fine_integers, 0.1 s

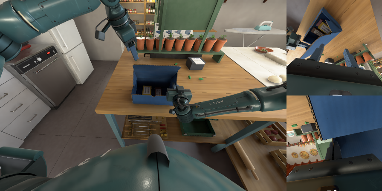R 549 -124 123, 99 4 -11, -4 100 -1, 2. L 547 105 292, 36 -18 -92, 80 56 20, 63. Base. Head 6 46. Camera 109 9 471, 69 7 -72, 10 -99 0
54918,-12355,12254,-386,16821,250,218,54721,10521,29245,13105,23966,179,6326,0,0,0,1045,8015

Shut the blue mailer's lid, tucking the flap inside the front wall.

54946,-12454,12165,-328,16849,209,0,55261,6331,29038,15478,22546,2102,6326,3,10,0,1048,8014
